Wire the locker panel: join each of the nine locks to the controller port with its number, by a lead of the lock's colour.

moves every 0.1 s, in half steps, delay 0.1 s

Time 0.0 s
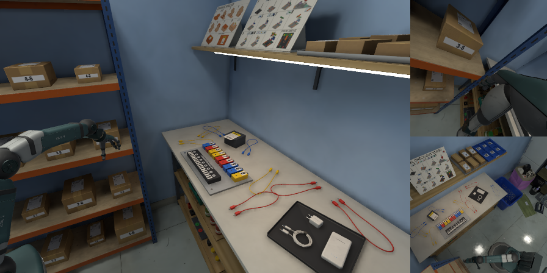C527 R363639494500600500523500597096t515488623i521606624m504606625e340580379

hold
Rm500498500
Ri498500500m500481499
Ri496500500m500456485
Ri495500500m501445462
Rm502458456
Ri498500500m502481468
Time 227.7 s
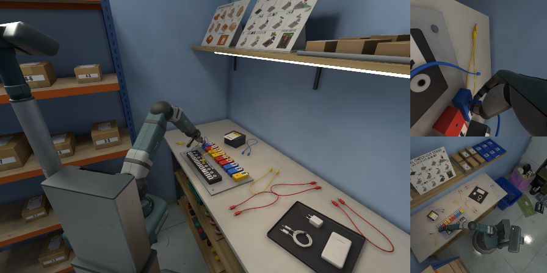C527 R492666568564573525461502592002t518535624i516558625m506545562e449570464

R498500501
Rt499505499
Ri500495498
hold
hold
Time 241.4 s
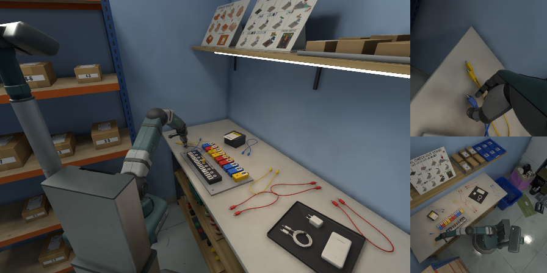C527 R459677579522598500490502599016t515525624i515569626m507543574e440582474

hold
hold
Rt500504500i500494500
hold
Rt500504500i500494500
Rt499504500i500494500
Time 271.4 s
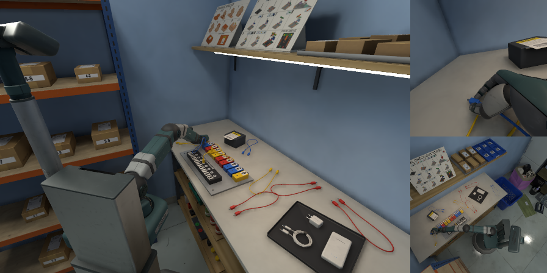C527 R485679603465559573592506539001t515536624i516561625m506544568e453604480

hold
Ri500495499m500500497
hold
hold
hold
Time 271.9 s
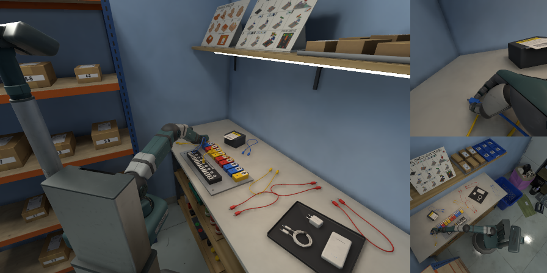C527 R485679603465559573592506539001t515536624i515561625m506544564e453604480

R500488500
R500474500502500499500i501494498m500501499
R501448494501498494500
R501426487498494489500
R501408478495490482500
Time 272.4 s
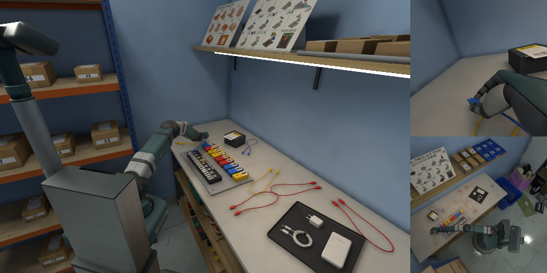C527 R485671602466560573592503540002t515536624i516560625m506545563e452599478

R500398474495488477500
R499394472496488474500
R499394472496488474500
R499394472494488475500
R501392471494488475500t501507498i501493498
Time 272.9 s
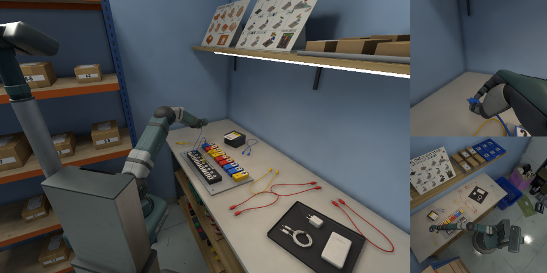C527 R486643595473569567585485550002t515536624i516560625m506545563e450578469

R501392471495488473500t501506499i501495499
R499394472495488473500
R499396472494488475500
R499394472494488475500t501506498i501493498
R499394472495488473500
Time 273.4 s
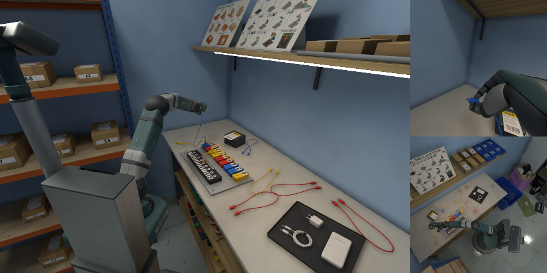C527 R486614586484578561573468560002t515536624i516561625m506545563e447562457

R499394472495488473500
R500396469493488474500
R498400466492488472500
R497424462489488471500
R497452454485486472500
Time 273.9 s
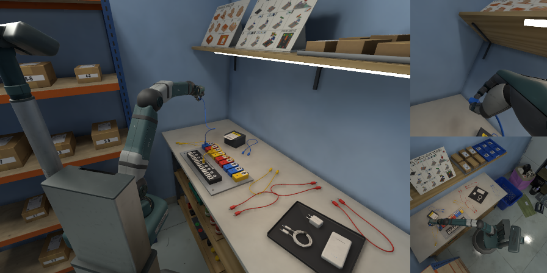C527 R487587577499584554555455570001t515536624i516561625m506545563e443552446

R498490452478486473500
R497520450476486477500
R496546448473486479500
R495562447472486482500
R496568446472486482500t501508498i501491497
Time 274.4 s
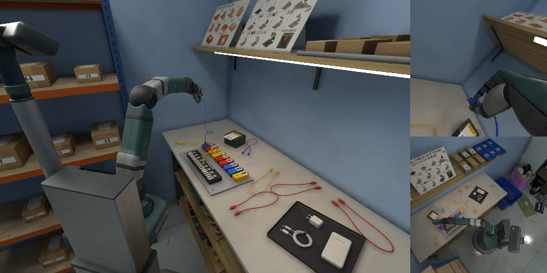C527 R486590563514592536535461585001t515536624i516561625m506545563e440547437

R496568446472484482500t501509498i501490497
R495570447470482483500t502511497i502488496
R495570447472482485500t502512496i502487496
R496570446473482487500t502514495i502486495
R496570446473480487500t502512496i502487496m500500499
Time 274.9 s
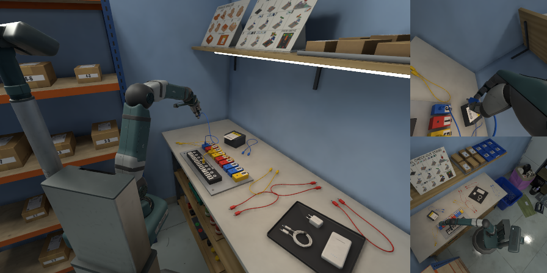C527 R485608549524596517517479596001t515537624i516560625m506545563e438544431

R496570446473480487500t501513495i502486495
R496572446474480488500t501512496i502487496
R495576451475480490500t501510497i501489496
R498578459477480491500t501508498i501490497
R498578471481484493500t501507498i501492497
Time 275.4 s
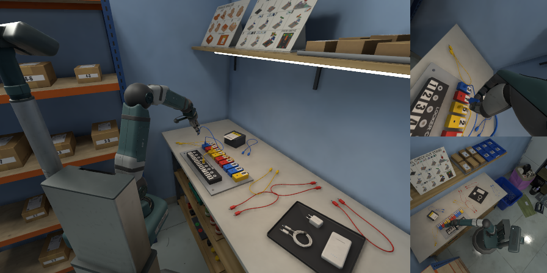C527 R484630532535594498495504600001t515537624i516560625m506545562e438544430

R499572479487488494500t501506498i501494498
R499566487491490496500m500500501
R499560491492492498500
R500546496494494499500i501493498
R501532497496496498500
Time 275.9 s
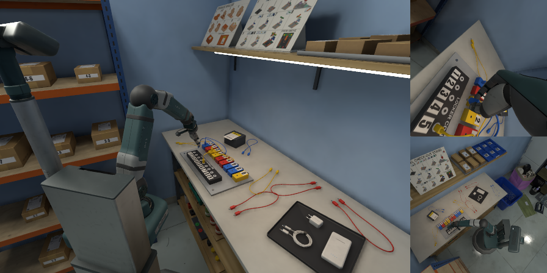C527 R484647528539592492486515598001t515536624i516561625m506545563e441547435

R501516497
hold
hold
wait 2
R500510500502500499500
R500522500504502500500
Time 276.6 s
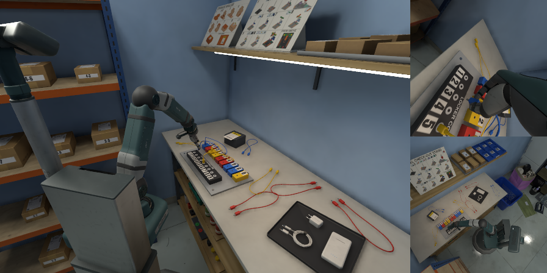C527 R484651527540591491484516597001t515536624i516561625m506545563e442548437

R500534500506502498500
R500540500
R500536500502500499500
R500526500502500499500
R499514498
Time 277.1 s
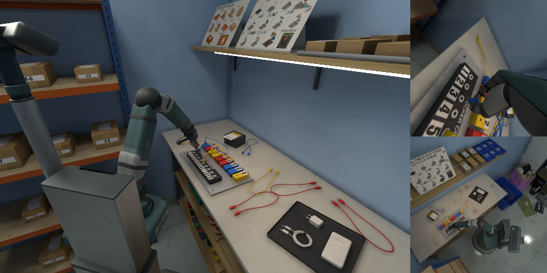C527 R484659527541591494485513598001t515536624i516561625m506545563e443550441

hold
hold
hold
R502504503
R503508505
R502508503
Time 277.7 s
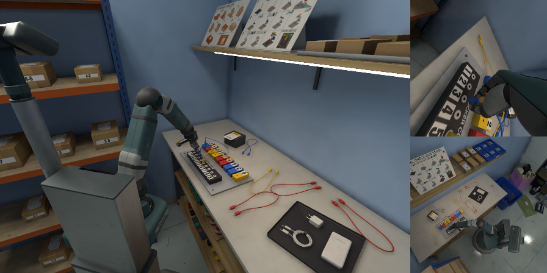C527 R484662527541591494485513598001t515536624i516561625m506545563e444551442

R498508501
R497508499
R499508498
R500508500
R497508499502498499500
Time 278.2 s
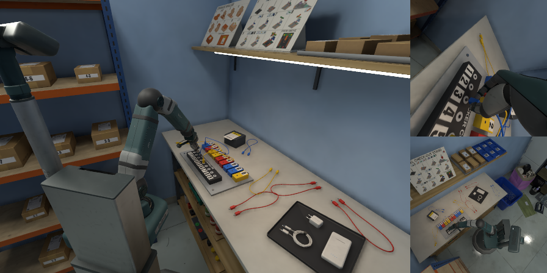C527 R484664528541591495485513598001t515536624i516560625m506545563e444552443

R496508498504490491500
R494506494507480481500t501508498i501491497
R491506494509476477500t502509497i502489496
R491506494508478476500t502511497i502487496
R491506494508478476500t502513496i502486496m500500499
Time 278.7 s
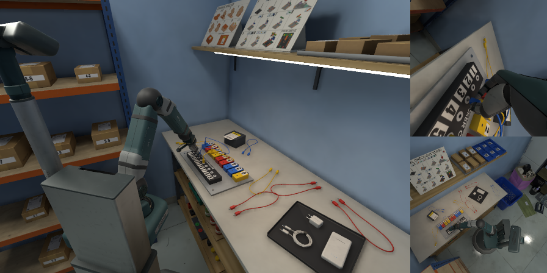C527 R484665528552586505475510596001t515537624i516560625m507545563e444551443

R491506494508480476500t503515495i503485495
R491506496505486485500i503484494
R492506498
R493506497
R497504495
